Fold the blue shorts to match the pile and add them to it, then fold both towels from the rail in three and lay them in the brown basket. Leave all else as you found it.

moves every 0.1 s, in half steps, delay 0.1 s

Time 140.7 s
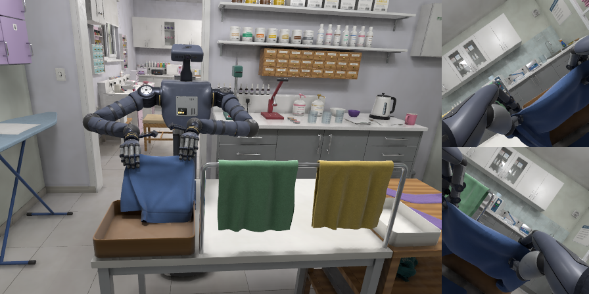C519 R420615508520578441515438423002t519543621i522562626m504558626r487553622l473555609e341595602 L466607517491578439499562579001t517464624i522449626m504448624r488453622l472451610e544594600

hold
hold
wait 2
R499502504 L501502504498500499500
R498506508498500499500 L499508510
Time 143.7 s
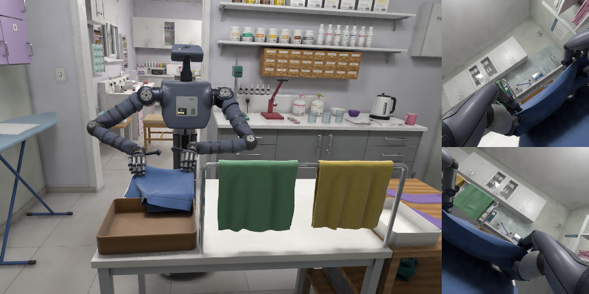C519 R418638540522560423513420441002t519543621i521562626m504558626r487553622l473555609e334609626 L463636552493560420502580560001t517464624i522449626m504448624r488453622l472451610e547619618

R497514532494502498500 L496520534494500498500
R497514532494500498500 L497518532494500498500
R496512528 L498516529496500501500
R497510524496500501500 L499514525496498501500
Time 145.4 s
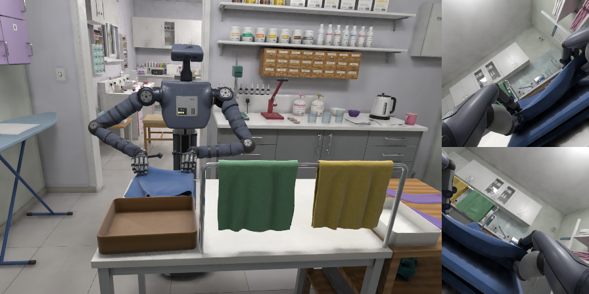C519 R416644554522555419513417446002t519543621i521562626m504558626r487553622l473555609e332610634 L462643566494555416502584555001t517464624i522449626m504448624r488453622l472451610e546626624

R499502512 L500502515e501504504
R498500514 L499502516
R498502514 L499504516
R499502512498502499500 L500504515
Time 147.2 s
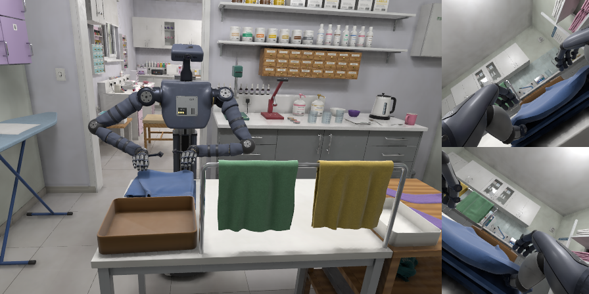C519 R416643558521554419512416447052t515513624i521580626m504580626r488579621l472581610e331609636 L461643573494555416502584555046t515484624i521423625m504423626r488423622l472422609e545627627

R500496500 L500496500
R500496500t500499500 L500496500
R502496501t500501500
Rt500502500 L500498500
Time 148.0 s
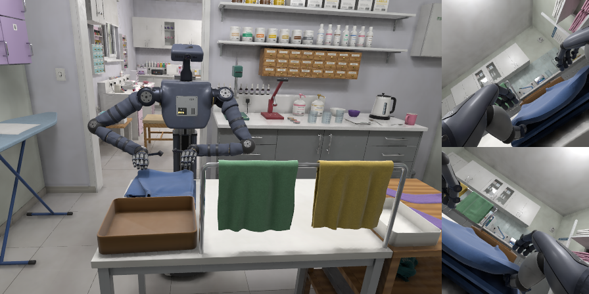C519 R415642559521554419512416447051t515513624i521580626m504580626r487580621l472581610e331609636 L461642574494555416502584555046t515484624i521423625m504423626r488423621l472420609e546627627

R481500524 L508500517
R473498528 L512500522
R466500530 L517500526e516496509
R457500527 L524500524
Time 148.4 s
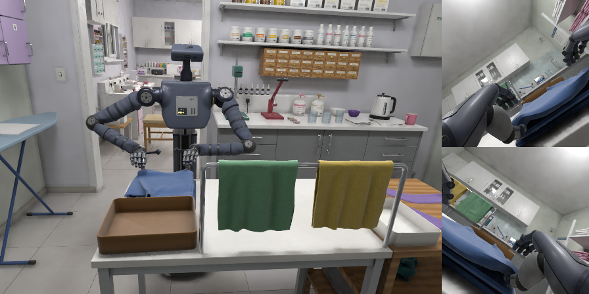C519 R412642564521554419512416447051t515514624i521580626m504580626r487580621l472581610e328604638 L463642577494555416502584555046t515484624i521423625m504423626r488423621l472420609e547628629

R449498525 L530496519
R444496519 L537496517
R447496512502500501500 L542494514502500501500
R462490502504500501500 L536488506504500501500
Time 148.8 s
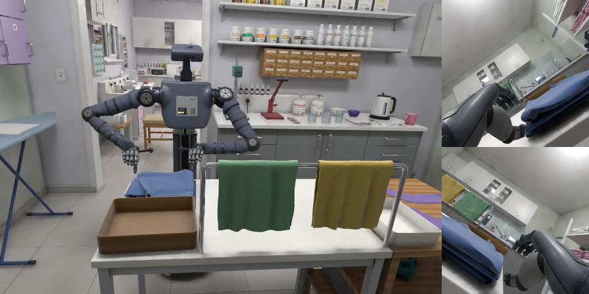C519 R399641570521554419512416447051t515514624i521580626m504580626r487580621l472581610e322593640 L471642582494555417502584555046t515484624i521423625m504423626r488423621l472420609e554626632

R474482495508500500500 L529482500508500500500e529476500
R474474488515500500500 L533474495512500501500e536468498
R471466483518500501500 L542468491516500501500e545460503
R474462482520500504500 L544464486520500502500e546454505
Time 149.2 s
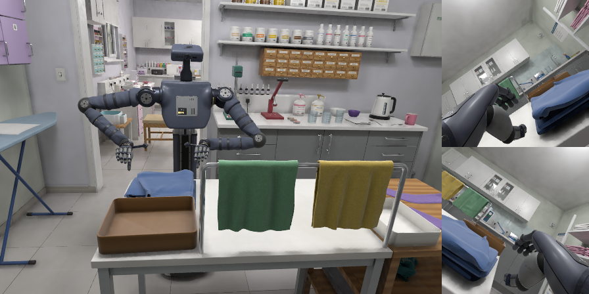C519 R392637568521561424512421440051t515514624i521580626m504580626r487580621l472581610e319580638 L478637582493561421501579561046t515484624i521423625m504423626r488423621l472420609e562620634

R481462480520500504500 L540462483520500504500e541452502
R490464476522500502500 L533464480522500502500
R499468475524500503500 L525466478525500501500
R504470472524500503500 L520466475524500503500
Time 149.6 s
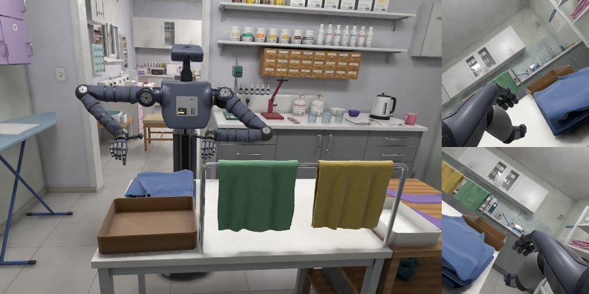C519 R389630564520573435514432428051t515514624i521580626m504580626r487580621l472581610e318562636 L486630578492573432500568573046t515484624i521423625m504423626r488423621l472420609e571610634

R509470469524500503500 L520466473524498503500
R514470467526502503500 L522468469527500501500
R519472464526502503500 L518470466527500501500
R521474462525500501500 L516472465524500503500e510448480
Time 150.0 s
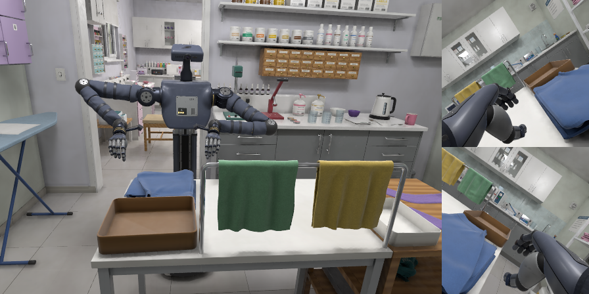C519 R391624557518585450515448416051t515514624i521580626m504580626r487580621l472581610e319554637 L491623572491585448499553585046t515484624i521423625m504423626r488423621l472420609e575600631

R524478461525500501500 L514474465524500503500
R526480462522502502500 L512476466522500502500
R527482464520502502500e508648486 L510480465520500502500
R529484465520500502500e526646466 L508482465520500502500
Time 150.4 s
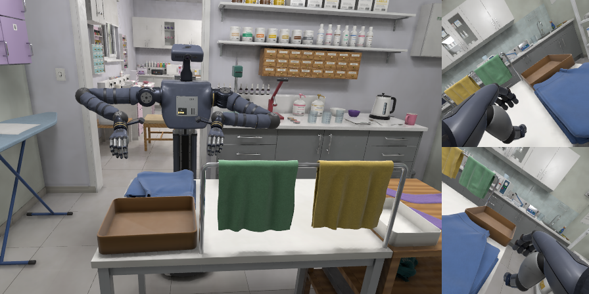C519 R396619549517592465514463408051t515514624i521580626m504580626r487580621l472581610e319567635 L494618565490592463498537593046t515484624i521423625m504423626r488423621l472420609e577590627

R543486458522498502500 L507480460522500502500
R551488454522498502500 L511480455522500502500
R547488461518498503500 L509484461518500503500
R534490475512498501500 L503488474514500502500
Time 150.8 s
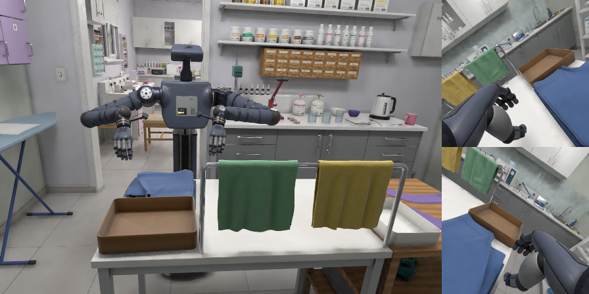C519 R406616541516597481515479404051t515514624i521580626m504580626r487580621l472581610e329595622 L495614556488597478498521598046t515484624i521423625m504423626r488423621l472420609e576583622

R517494490506500502500 L501492488
R502498499502500501500
hold
hold
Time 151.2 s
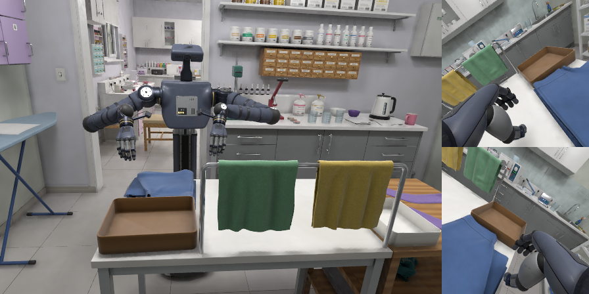C519 R409615539515598486516483403051t515514624i521580626m504580626r487580621l472581610e335599613 L496613554488598483498517599046t515484624i521423625m504423626r488423621l472420609e575581620

hold
hold
hold
L500502500
hold
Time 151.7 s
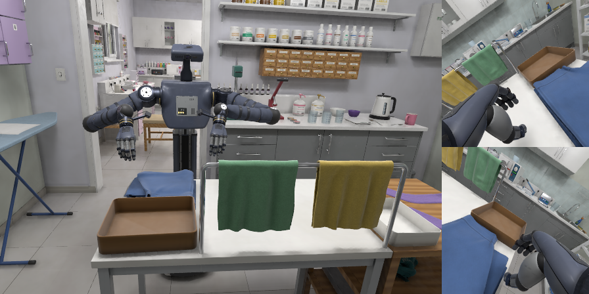C519 R409615539516598486516483403051t515514624i521580626m504580626r487580621l472581610e335599614 L496613554488598483498517598046t515484624i521423625m504423626r488423621l472420609e575581620

hold
hold
R507500498 L494500505
R514500494502500501500 L488500511502500501500
R522500490 L481500515
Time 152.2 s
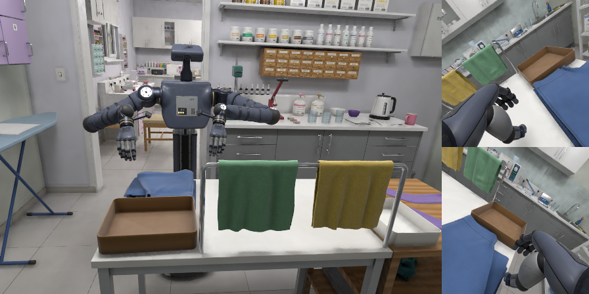C519 R410616538515598486516484403051t515514624i521579626m504580626r487580621l472581610e335600613 L495613555488598483498517599046t515484624i521423625m504423626r488423621l472420609e575582620

R529500486504500501500 L475500516502500501500
R536502483506500500500 L471504521504500501500e485496481
R539506482506500500500 L468506524504500499500
R543508481506500502500 L463506527504500499500
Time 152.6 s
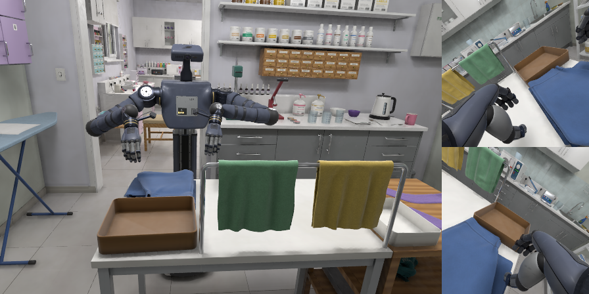C519 R416616535515598490516487402051t515514624i521580626m504580626r487580621l472581610e341603606 L489614559487598485498515599046t515484624i521423625m504423626r488423621l472420609e572582617

R545508480506500502500 L459508528506500502500
R546512478506500500500 L461512528506500502500
R544516477508500500500 L463516527506500500500
R542516479508500500500 L464518525506500500500
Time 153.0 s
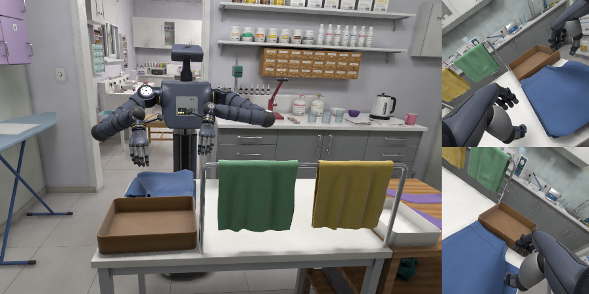C519 R426619531515599495516493402051t515514624i521580626m504580626r487580621l472581610e352606598 L481616565487599489498511599046t515484624i521423625m504423626r488423621l472420609e567583611

R539518482508500502500 L464518523506500502500
R534518483506500502500 L467520520504500501500
R532520482506500500500 L472522519504500499500
R530522482506500500500 L472522517506500500500
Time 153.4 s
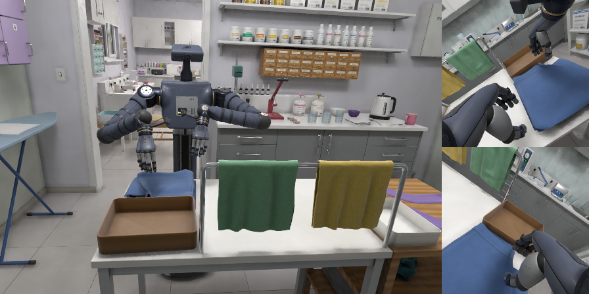C519 R434623526514599501516499401051t515514624i521580626m504580626r487580621l472581610e361608592 L473620570487599493497507600046t515484624i521423625m504423626r488423621l472420609e560587607

R530524484508500500500 L473524513506500502500
R525524484508500500500 L476526512506500502500
R523524486506500500500 L478526510
R520524487506500502500 L481526507504500499500e481510493
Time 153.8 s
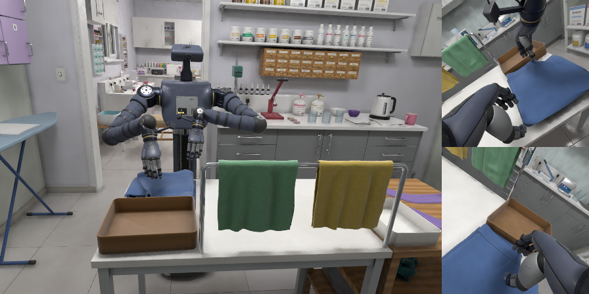C519 R440628523514599507517505402051t515514624i521580626m504580626r487580621l472581610e368609589 L468626573486599497497503600046t515484624i521423625m504423626r488423621l472420609e555591604

R517526486506500502500 L484526506506500500500e487508494
R514532487 L484532504e488514499
R513538489 L484538504
R511542491 L485542502
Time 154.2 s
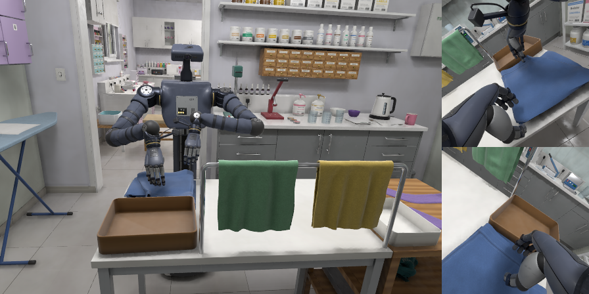C519 R444635520513599511517509402051t515514624i521580626m504580626r487580621l472581610e373610587 L464633574486599500497500600046t515484624i521423625m504423626r488423621l472420609e551594603

R509544492 L487544501
R502534492 L493544502
R492524493 L498540501
R473516494 L499532502
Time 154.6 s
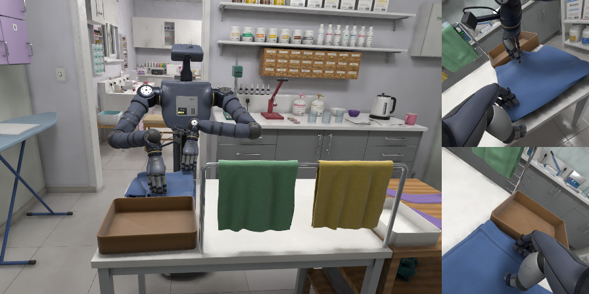C519 R445643518513599511517508402051t515514624i521580626m504580626r487580621l472581610e375613589 L462642575486599500497500600046t515484624i521423625m504423626r488423621l472420609e549599605

R457510496 L500524500
R451504496 L500514500
R454504495
R454504495
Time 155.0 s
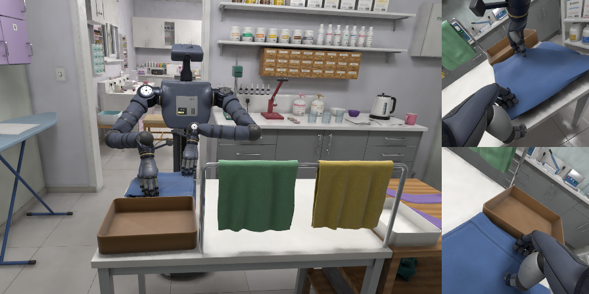C519 R436645517513599510517508402051t515514624i521580626m504580626r487580621l472581610e370613591 L462646575486599500497500600045t515484624i521423625m504424625r488423621l472420609e549602606

R454502495 L500502500
R454500495 Lm500499500r500499501
R454500495e468488510
R461496497 L500498500e503494497
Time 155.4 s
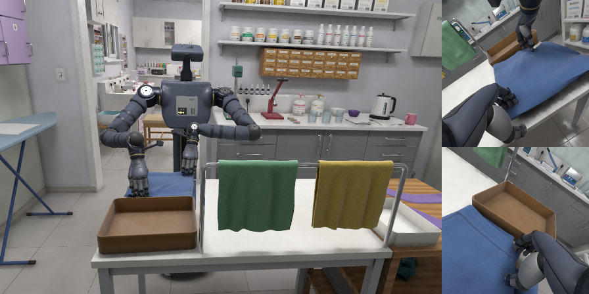C519 R426645516513599510517508402051t515514624i521580626m504580626r487580621l472581610e363612594 L462646575486599500497500600045t515484624i521423625m504424625r488423622l472420609e549602606

R473492499 L502492501e504488495
R481482501 L507482498
R484474504 L510472495
R488466507 L512464493
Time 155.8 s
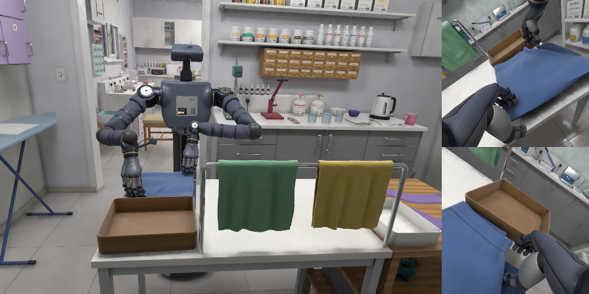C519 R420642516513599510517508402051t515514624i521579626m504580626r487580621l472581610e359610595 L463644574486599500497500600046t515484624i521423625m504423625r488422622l472420609e550600605

R491464510 L513462491r500501499
R493464508 L512462493
R496468507 L512466493
R500474506 L510474495
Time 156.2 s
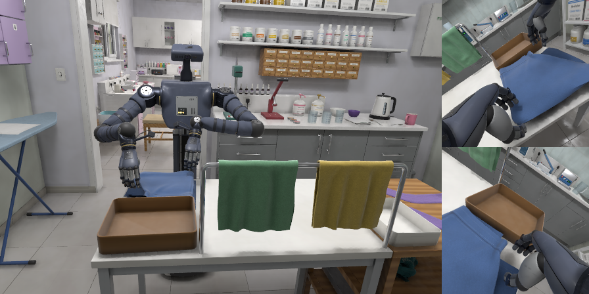C519 R418635518513599510516508402051t515514624i521579626m504580626r487580621l472581610e356607595 L465636573486599500497500600046t515484624i521423625m504423625r488423621l472420609e552596605

R501482504 L507480498
R499490502 L502488499
hold
hold
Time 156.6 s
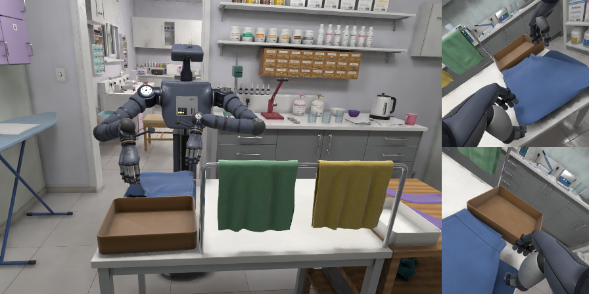C519 R418632519513599510516508402051t515514624i521579626m504580626r487580621l472581610e356606595 L467632572486599500497500600046t515484624i521423625m504423625r488423621l472420609e553594605

hold
B500500503
B500500511
B500500524
R504500501 L504500499 B500500536
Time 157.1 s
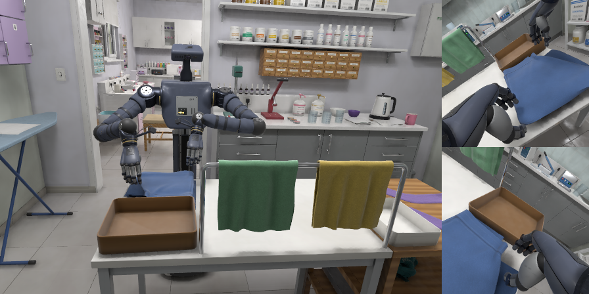C519 R421632518513599511519508402051t515514624i521579626m504580626r487580621l472581610e357606594 L469632572486599500495500600046t515484624i521423625m504423625r488423621l472420609e554594606

B500500547
R504498501 B500500556
R504498501 B500500564
B500500569
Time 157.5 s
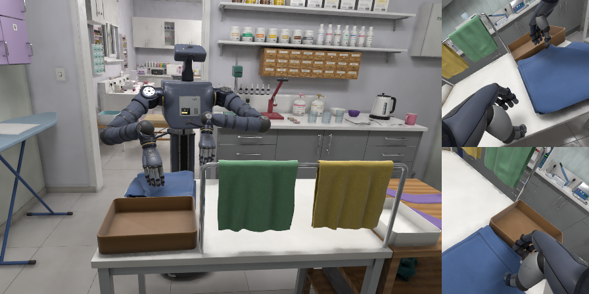C519 R446632515511599513533508406051t515514624i521579626m504580626r487580621l472581610e369606581 L485632576486599498480500598046t515484624i521423625m504423625r488423621l472420609e563594621

R502500501 L501500502 B500500573
B500500576
B500500576
B500500574
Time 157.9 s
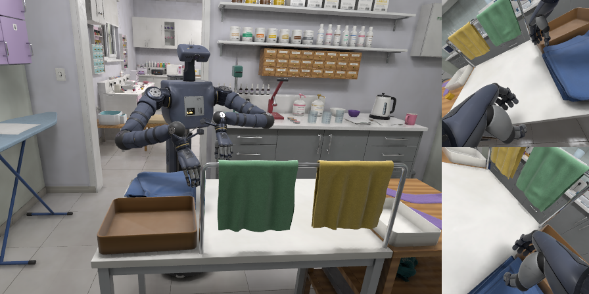C519 R483632518508599515553508416051t515514624i521580626m504580626r487580621l472581610e393606565 L507632586487599495459500591046t515484624i521423625m504423625r488423621l472420609e573594647

B500500570
B500500564
B500500556
B500500547
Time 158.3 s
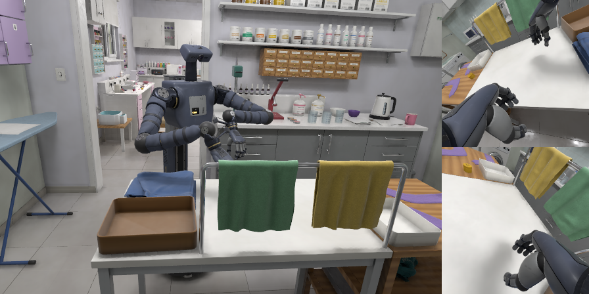C519 R516632528504599516570508429051t515514624i521580626m504580626r487580621l472581610e418606555 L525632599489599492441500581046t515484624i521423625m504423625r488423621l472420609e577594673

R498500499 B500500536
R497500497 L499500498 B500500525
B500500513
R496500499 L497500497 B502500499
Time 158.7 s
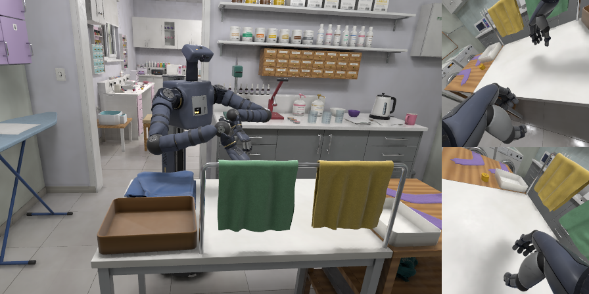C519 R530632535503599516576508436051t515514624i521580626m504580626r487580621l472581610e433606552 L533632607489599491433500574046t515484624i521423625m504423625r488423621l472420609e577594688

R496500499 B507500485
B513500472
R499502496 B519499459
L501502496 B525499448
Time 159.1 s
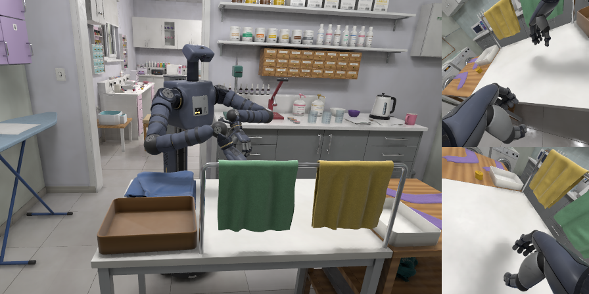C519 R525631528504599516573508432051t515514624i521580626m504580626r487580621l472581610e430606551 L531632600489599491437500578046t515484624i521423625m504423625r488423621l472420609e579594681

B529498440
R499502498 L499500498 B533498433
B535498429
B536498427
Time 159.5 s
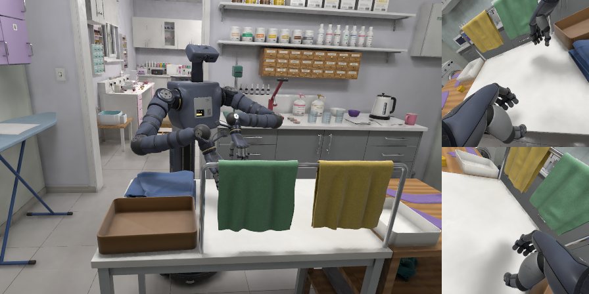C519 R504632507507599515558508419051t515514624i521580626m504580626r487580621l472581610e416606548 L524632577488599494453500588046t515484624i521423625m504423625r488423621l472420609e586594649

R498500499 B535497426
B534498429
B531498438
R501498502 B527498445
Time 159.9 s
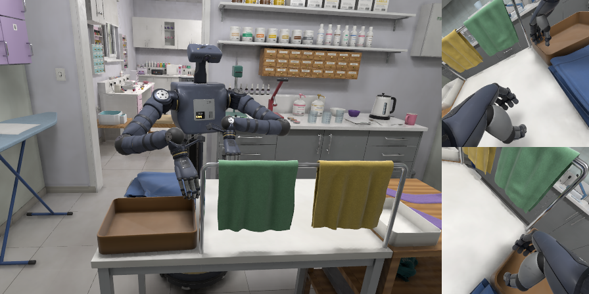C519 R479632491510599514542508409051t515514624i521579626m504580626r487580621l472581610e398606548 L512632555487599496471500596046t515484624i521423625m504423625r488423621l472420609e587594609

B522499454
R501498502 B517499468
R503498503 B510499480
L503498503
